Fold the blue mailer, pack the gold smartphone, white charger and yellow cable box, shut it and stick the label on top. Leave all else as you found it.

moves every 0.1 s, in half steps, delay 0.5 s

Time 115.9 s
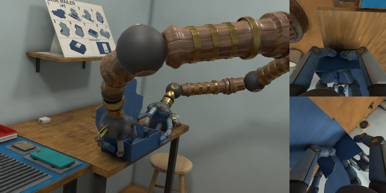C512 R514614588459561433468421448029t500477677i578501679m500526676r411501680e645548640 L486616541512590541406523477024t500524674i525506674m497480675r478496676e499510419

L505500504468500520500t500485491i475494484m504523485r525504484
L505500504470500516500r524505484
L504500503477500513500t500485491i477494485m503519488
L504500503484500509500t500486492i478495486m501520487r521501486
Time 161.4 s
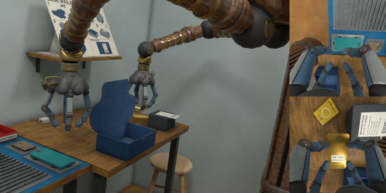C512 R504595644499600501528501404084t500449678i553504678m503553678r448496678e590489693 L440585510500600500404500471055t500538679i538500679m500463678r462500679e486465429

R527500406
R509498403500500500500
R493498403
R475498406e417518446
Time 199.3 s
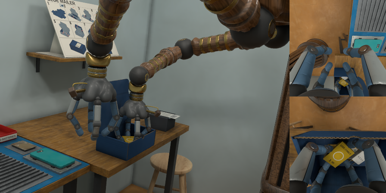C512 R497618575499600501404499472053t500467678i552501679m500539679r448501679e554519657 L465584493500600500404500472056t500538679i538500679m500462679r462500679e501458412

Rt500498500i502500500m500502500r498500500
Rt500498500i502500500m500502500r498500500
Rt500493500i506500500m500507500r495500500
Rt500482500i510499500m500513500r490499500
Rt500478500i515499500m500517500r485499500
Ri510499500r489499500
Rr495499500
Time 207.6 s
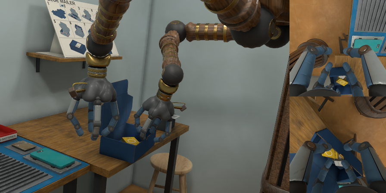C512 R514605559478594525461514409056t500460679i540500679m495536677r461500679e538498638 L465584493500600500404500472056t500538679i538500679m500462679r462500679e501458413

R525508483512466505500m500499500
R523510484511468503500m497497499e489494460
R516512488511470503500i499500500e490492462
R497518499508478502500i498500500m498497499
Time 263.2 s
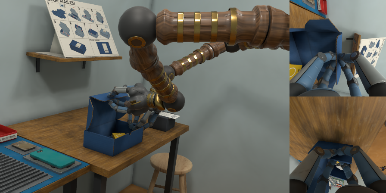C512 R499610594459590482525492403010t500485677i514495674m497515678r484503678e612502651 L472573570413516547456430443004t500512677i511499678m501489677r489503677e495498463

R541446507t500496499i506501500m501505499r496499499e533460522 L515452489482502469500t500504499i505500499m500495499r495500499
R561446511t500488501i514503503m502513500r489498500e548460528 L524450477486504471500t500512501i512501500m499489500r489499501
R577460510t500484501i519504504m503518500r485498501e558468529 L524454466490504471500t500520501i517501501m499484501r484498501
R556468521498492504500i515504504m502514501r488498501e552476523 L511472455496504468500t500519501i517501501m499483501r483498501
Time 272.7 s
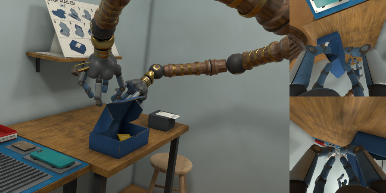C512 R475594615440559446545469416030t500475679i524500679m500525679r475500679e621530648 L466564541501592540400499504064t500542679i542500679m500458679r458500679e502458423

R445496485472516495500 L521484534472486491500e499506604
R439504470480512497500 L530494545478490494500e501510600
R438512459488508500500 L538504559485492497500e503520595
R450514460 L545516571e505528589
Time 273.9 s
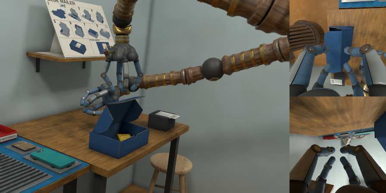C512 R441595603430536438521428434030t500475679i524500679m500525679r475500679e585536614 L483561568510599494404508474064t500542679i542500679m500458679r458500679e502458476

hold
hold
Ri507500500
Ri508500499
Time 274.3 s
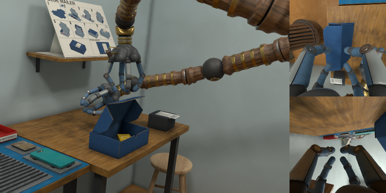C512 R441595604429536439521428434030t500475679i524500679m500525679r475500679e585536615 L484561571510599494404508474064t500542679i542500679m500458679r458500679e502458478

Ri516500504
Ri519500506
Ri519500505
Ri520500504
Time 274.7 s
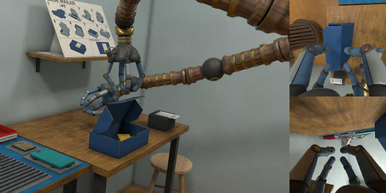C512 R441595603429536439521428434030t500475679i524500679m500525679r475500679e585536614 L484561571510599494404508474064t500542679i542500679m500458679r458500679e502458478

Ri520500503
Ri520500502
Ri521500500
Ri521500499
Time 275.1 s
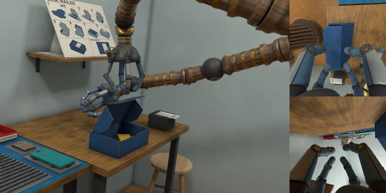C512 R441595604429536439521428434030t500475679i539500682m500525679r475500679e585536614 L484561571510599494404508474064t500542679i542500679m500458679r458500679e502458478

Ri521500498
Ri521500497
Ri520500496
Ri520500495
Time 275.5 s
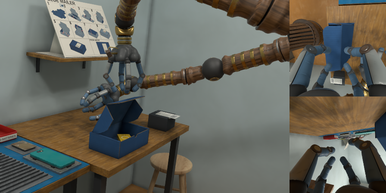C512 R441595604429536439521428434030t500475679i563500687m500525679r475500679e585536614 L484561571510599494404508474064t500542679i542500679m500458679r458500679e502458478

Ri520500493 L502500499
R511496496i518500493 L503506501499500498500
R515496494i516500493 L501512502
R517496493i515500492 L499518503498500497500
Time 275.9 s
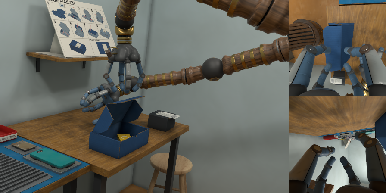C512 R441595604429536439521428434030t500475679i588500685m500525679r475500679e585536614 L484561571510599494404508474064t500542679i542500679m500458679r458500679e502458478

R518496492i513500492 L498522501498500497500
R520496491i511500492 L500524500498500497500
R517494493i512500492 L503524498501502502500
R513496495i512500491 L513522495507500512500e500494496
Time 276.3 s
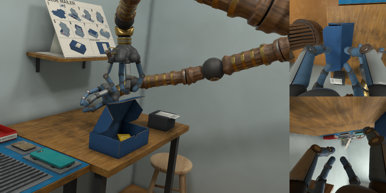C512 R441595603429536439521428434030t500475679i612500678m500525679r475500679e586536615 L484562571511599494404509474064t500542679i542500679m500458679r458500679e502459478

L521520488512500521500
R507496496 L527518483516500528500
L528522480517500530500e496482461
Ri501501499 L529524482517500530500e492502461
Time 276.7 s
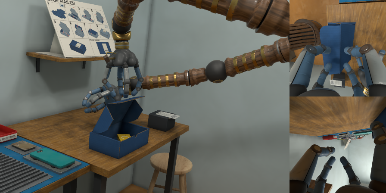C512 R444595602429536439521428434030t500475679i629500669m500525679r475500679e592539620 L483567571514599492404511474064t500542679i542500679m500458679r458500679e501464480

L526528485516500525500i501500500e489518467
Ri501502499 L521532488515500522500r501499500e489524481
Ri502502499 L514536492511500519500e494520497
Ri502502499 L510540494510500517500m499499501
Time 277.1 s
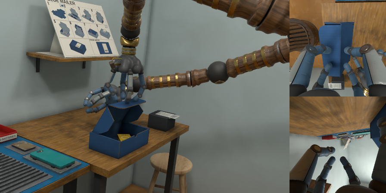C512 R445595602429536439521428434030t500475679i639499661m500525679r475500679e594540622 L486572570499600500403499475063t500542679i541500679m500459678r458500679e501458475

Ri503501498 L507540496510500517500m499499501
L503540498510500517500i499501500m498499501
Ri502500498 L501540497510500517500
Ri501500499 L502540496509500516500e493540513
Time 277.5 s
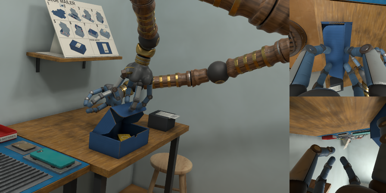C512 R445595602429536439521428434030t500475679i639500661m500525679r475500679e593540621 L491578567480597512405483474064t500542679i542500679m501459679r458500679e500458467

Ri500499500 L506540494509500516500i499501500m498499500e493540508
L510540494510500517500e492550507
L512536493509498516500m498500500e493548508
L509526495506498510500i498502500e495538507
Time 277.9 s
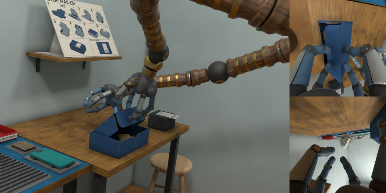C512 R445595602429536439521428433030t500475679i639501662m500525679r475500679e593540621 L492586566468593519407474473064t500542679i543500679m501458679r458500679e499462468

Ri501500499 L505516497503500505500r501498500
Lm498502499r501497500
Li496502499
Ri501501499 L497500499498500501500m499503499r502496500
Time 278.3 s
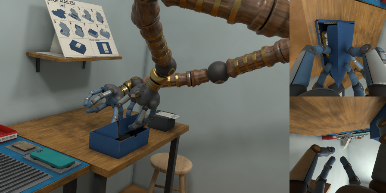C512 R445595601429536439521428434030t500475679i638500662m500525679r475500679e593540622 L494594565458587525411465471065t500542679i543499679m500457679r458501679e497470469

hold
Ri502502499 Lm499504499r502495499
Ri502502498 Li495503499r503494499
R505494497i503501498
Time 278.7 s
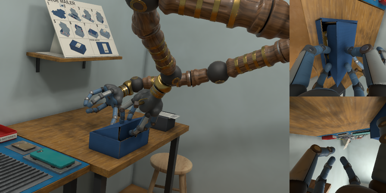C512 R445595601429536439521428434030t500475679i639499662m500525679r475500679e593540621 L495598565454584528413462469066t500542679i543499680m500456680r457502679e496475469

Li495503498m499504498r503494499
Lm499504498
Ri503501498 Lt500499500r503494499
Lr504493499
Rt500496500i472500516m500504500r496500500
Ri462500517 L500500500495500496500m499503500
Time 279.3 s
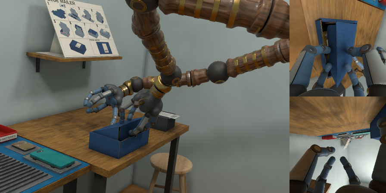C512 R445595602429536439521428433030t500475679i639500661m500525679r475500679e593540622 L495598565454584528413462469065t500542679i542500680m500457679r457502679e496474469

Ri462500515 L502500499490500487500
Ri477500505 L503498498485500478500m499502500r505493499
R504496500i485500501 L505498497482502471500
R505494502i487500500 L503498498481502470500t500501500
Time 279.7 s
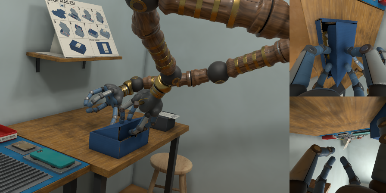C512 R445595601429536439521429433030t500475679i639500662m500525679r475500679e594540622 L495598565454584528413462469063t500541679i541500679m500459678r457501679e496474469

R507490508i487500500 L503498498480500468500i498502499r506494498
R515476526i487500500 L507502496480500468500
R526460543i487500500 L510508494482502469500i499501500m500499500e499526514
R542444550i487500500 L514514492485502474500i502499501r503499499
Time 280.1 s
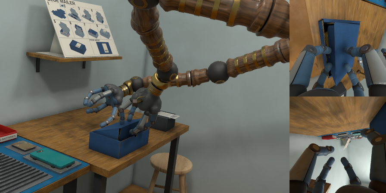C512 R445595601429536439521428434037t500471679i600500679m500528679r472500679e594540622 L495598564461589523410468470062t500541679i541500678m500459679r457500679e497471470

R554436547503498501500i487500500e550476559 L514514492487500482500i502498501
R560450537512494500500i488500500 L512516493491500489500i502498501m501499500r501500500
R558468525520490503500i488500500 L509520495r498503501
R554486513527488503500i488500500 L506518494499500498500t500499500r497504501
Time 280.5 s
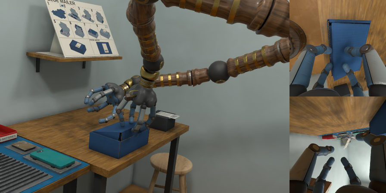C512 R446593604429536439521428434038t500471679i584500679m500528679r471500679e595539624 L497598563484598509404487474062t500542679i539502678m499460678r459496678e498469472

R552494510532486505500i488500500 L504512495r497504501
R551498508534484504500i488500500e527466531 L502506496t500499500
R552498507534484504500i488500500e527460531 Lt500499500
R552498507534484504500i489500500
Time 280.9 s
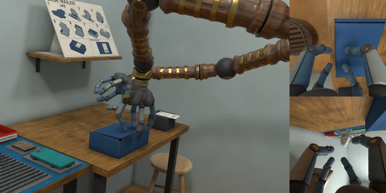C512 R457581615430538440522431431038t500471679i569500678m500528679r471500679e608535638 L500601562499600500403499475064t500543679i541500679m499459679r462495678e497474473

R552500507534486504500i489500500 Lr498501501
R551500505534486504500i488500500
R551498505533484502500i488500500e527456524
R552498507533484502500i488500500e524452523
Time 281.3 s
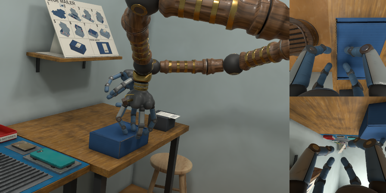C512 R468580618434550444531450419038t500471679i555500679m500528679r471500679e618529647 L500604562499600500403499475064t500542679i541500679m500459679r460499678e497476474

R551500508534486504500t500502499i499500499m500497499r503500499e523450521 L501502497r497501501
R551500505534486504500t500500499i495500500m500501500r500501500
R551500505534486504500t500499500m500501500
R551500505534486504500t500499500r499500500
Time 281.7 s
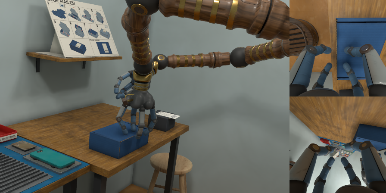C512 R480581620438561452541473413038t500471679i541500679m500528679r471500679e628520655 L500604562499600500403499475064t500542679i541500679m500459679r459500679e497476474

R551500505533486502500 Lr497501501
R553500504533486502500e515438510
R551500505534486504500i499500500e516442507 Lr496501501
R550500504536484503500
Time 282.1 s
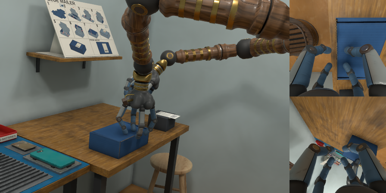C512 R491582623440571463551498414036t500472678i533500678m500527678r473500679e635508661 L500604562499600500403499475064t500542679i541500679m500459679r459500679e497476474

R551502505534486504500 L501502497499500498500
R553504504534486504500 L501502497
R553502504533486502500
R553504504533486502500
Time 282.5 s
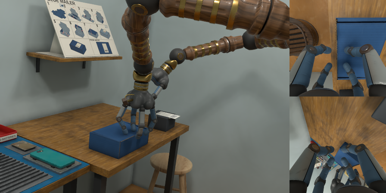C512 R503582625441577476559521422038t500471678i529500679m500529679r472500679e641495664 L500604562499600500403499475063t500542679i541500679m500459679r459500679e497477473

R551504505534486504500
R551504505534486504500 Lt500501500
R553504504534486504500
R553504504534486504500
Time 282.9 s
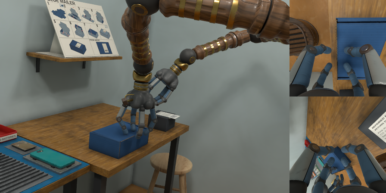C512 R514583627441580490566542438038t500471678i529500679m500529679r472500679e648487665 L500604561499600500403499475063t500541679i541500679m500459679r458501679e497476474

R551504505534486504500 Lr497499501
R551508505534488504500
R551512505534488504500
R551518505534486504500
